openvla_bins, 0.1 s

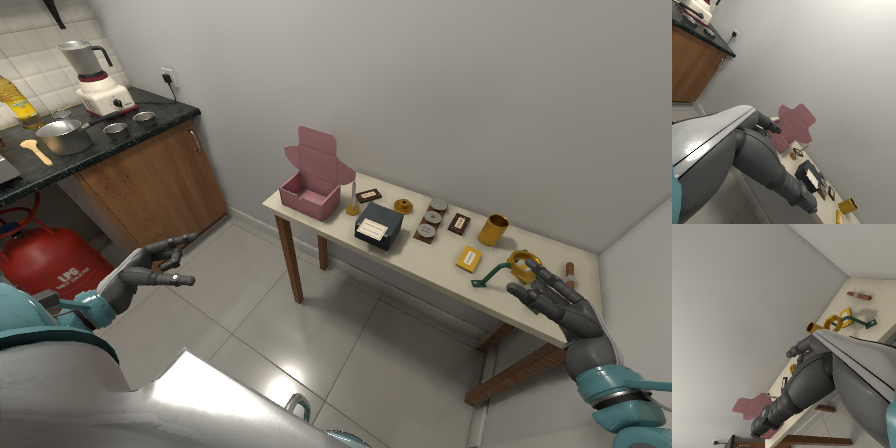R 289 80 407, -61 -66 44, 70 -19 69, 72, tips 15 -12 123, 16 105 124, 6 44 74. L -271 61 494, 94 -18 28, 34 60 -73, 72, tips 15 12 123, 16 -105 124, 6 -44 74. Base. Camera 1469, 0 -69 -73

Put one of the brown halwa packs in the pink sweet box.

128 128 128 128 128 128 190 128 128 128 128 128 128 128 128 128 140 133 134 128 133 134 190 128 128 128 128 128 128 128 128 128 128 128 128
